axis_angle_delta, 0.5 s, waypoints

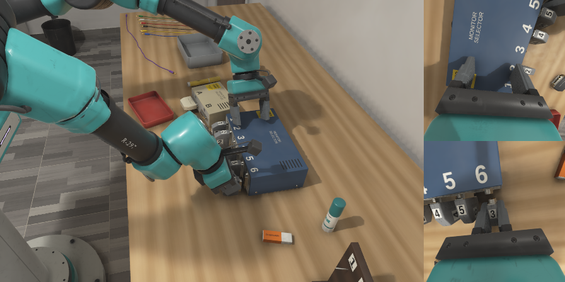R 748 -124 37, 48 4 -88, 9 -100 0, 15. L 828 51 92, 9 -49 -87, -98 -18 0, 70. Camera 645 -585 611, 9 73 -68, 99 -12 1

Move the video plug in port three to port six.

right position: 0.0 0.0 -0.1; rotation: 0.04 -1.00 -0.08 0.3; gripper: 3.0
left position: -0.4 -0.2 -2.5; rotation: -0.04 0.92 -0.39 1.2; gripper: 7.0
